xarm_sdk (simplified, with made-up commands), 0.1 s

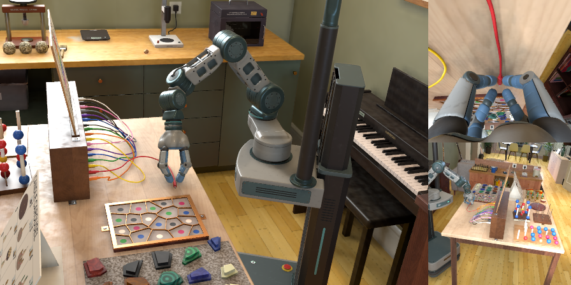R 366 227 29, -17 46 -87, -88 34 35, 23, tips 0 -21 157, 21 0 157, 0 21 157, -21 0 157. Base. Camera 37 1670 925, 12 -88 -45, -98 -17 7
arm.set_servo_cartesian([365.7, 227.3, 29.3, 158.3, 20.2, -118.9])
arm.set_gripper_position(123)
arm.move_thumb(0.0, -21.1, 157.3)
arm.move_index(21.1, 0.0, 157.1)
arm.move_middle(0.0, 21.1, 157.3)
arm.move_ring(-20.9, 0.0, 157.2)
base.move(0.0, 0.0, 0.0)

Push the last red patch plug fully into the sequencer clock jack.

arm.set_servo_cartesian([365.8, 227.4, 25.5, 158.4, 20.3, -118.9])
arm.set_gripper_position(124)
arm.move_thumb(0.0, -21.6, 157.3)
arm.move_index(21.9, 0.0, 157.1)
arm.move_middle(0.0, 20.8, 157.4)
arm.move_ring(-21.0, 0.0, 157.3)
